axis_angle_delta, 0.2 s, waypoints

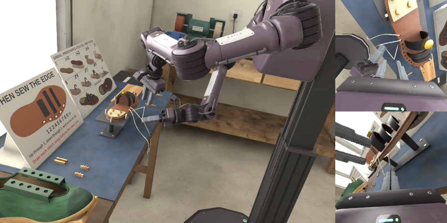R 509 32 66, 91 38 -19, 12 -66 -74, 1. L 513 9 154, 14 -19 -97, 81 -54 23, 26. Base. Camera 269 1064 646, 13 -89 -44, -97 -21 14

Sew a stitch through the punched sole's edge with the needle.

right position: -0.6 0.0 0.6; rotation: 0.98 0.17 -0.06 9.1; gripper: 0.0
left position: -0.3 -0.5 -0.5; rotation: -0.30 0.25 0.92 8.7
base: 0.0 0.0 0.0
